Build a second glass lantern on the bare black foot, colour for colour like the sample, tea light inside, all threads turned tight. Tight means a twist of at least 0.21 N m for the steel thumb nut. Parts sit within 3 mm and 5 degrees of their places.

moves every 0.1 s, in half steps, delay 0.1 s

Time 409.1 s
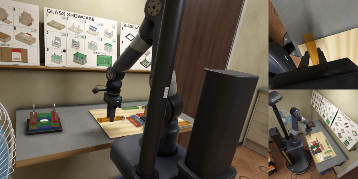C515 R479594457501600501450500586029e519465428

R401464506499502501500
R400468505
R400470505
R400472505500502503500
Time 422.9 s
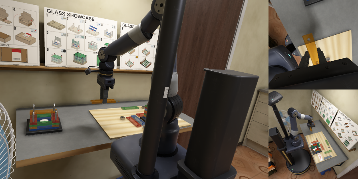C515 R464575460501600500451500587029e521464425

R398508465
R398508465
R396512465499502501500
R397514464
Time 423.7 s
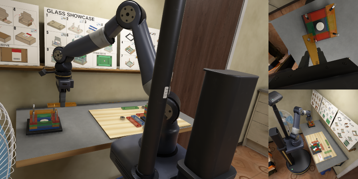C515 R419581445501600500453500588029e489477427

R430518475
R453512483
R477504492
R494500497
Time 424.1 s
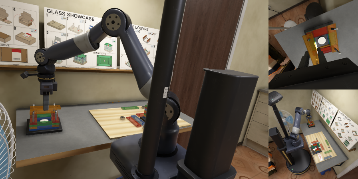C515 R408584441501600500453500589029e481483426

hold
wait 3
R504498501
hold
hold
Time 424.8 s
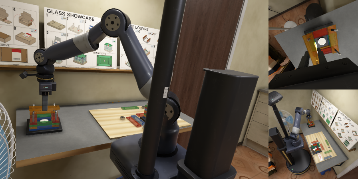C515 R408585441500600500453500589029e480483426

hold
R501504501
R500508500
R501510499
R501512499
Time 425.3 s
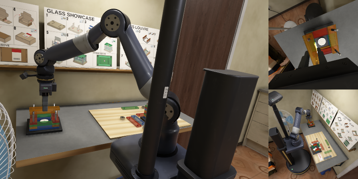C515 R408586441500600500454500589029e479484426

R503522500
R501532501
R501542501
R503544500
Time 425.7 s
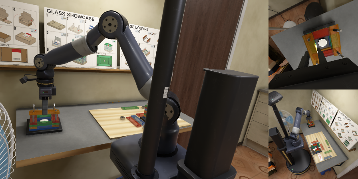C515 R408592441500600500453500589029e476487427

R503532500
R501518499501500501510
R501506499
R503500500
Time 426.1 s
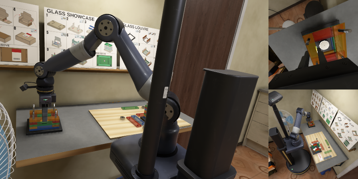C515 R408598441500600500453500589033e474488427

hold
hold
hold
R503480500
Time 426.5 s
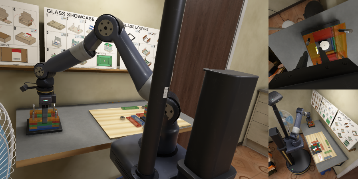C515 R408599441500600500453499589039e474488427

R506458503
R525438515500498500500
R546430530499494499500
R567438543500486500500
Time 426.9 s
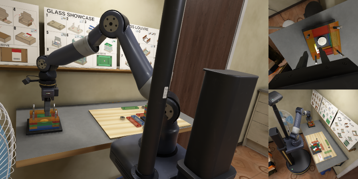C515 R413587444500600500452500588039e482482428

R581456551500478500505
R590470556500474500500
R591480558500474500500
R591486558501474499500
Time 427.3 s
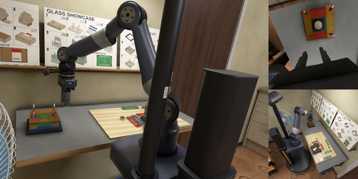C515 R429580455499600500438500579044e494475430

R591492558501474499500
R593496559501474499500
R594500561501474499500
R591502561501474499500
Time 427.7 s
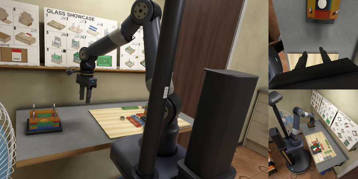C515 R451579469499600500422500563044e509469432

R593504559501474499500
R591506558501474499500
R591508561501474499500
R591508561501474499500
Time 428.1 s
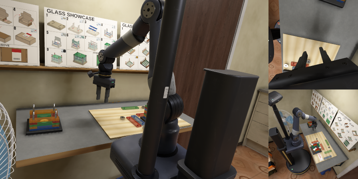C515 R471580481499600500411499546044e517467435

R591510558501474499500
R593510559501474499500
R590512559501474499500
R590514559501474499500
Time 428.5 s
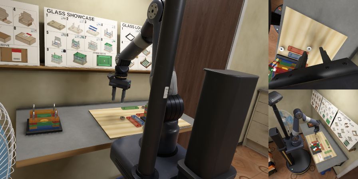C515 R491582494499600500404499528044e523467439

R590514559500474497500
R591516561500474497500
R591518561501474499500
R590516559501474499500
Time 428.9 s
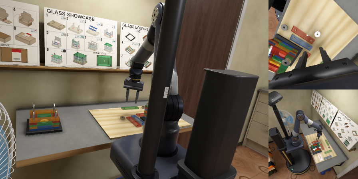C515 R511586507499600499400499508044e528469447

R590516559501474499500
R590518559501474499500
R590520559501474499500
R590522559501474499500
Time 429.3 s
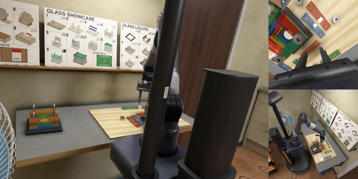C515 R530590519499600500401499488044e534473458

R591522558501474499500
R588522558501474499500
R590522559501474499500
R588524558500476497500
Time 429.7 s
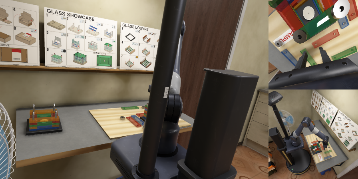C515 R550595532499600500405499469044e543480469

R587524557500476497500
R585524555501474499500
R582524552501476499500
R564520540501486499500
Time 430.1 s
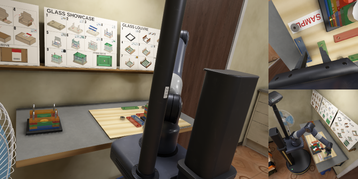C515 R567600543499600499412499453044e550488476

R541514527
R519506512
R506500503501500499500
hold
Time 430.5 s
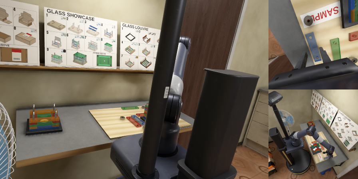C515 R575603548500600500414500450044e556494482

hold
hold
hold
R497498497
hold
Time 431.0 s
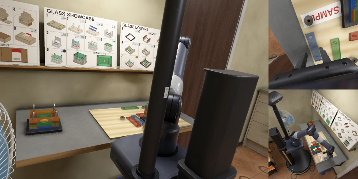C515 R575603548500600500414500450044e555494481

hold
hold
R496512496
R494526495
R496530496
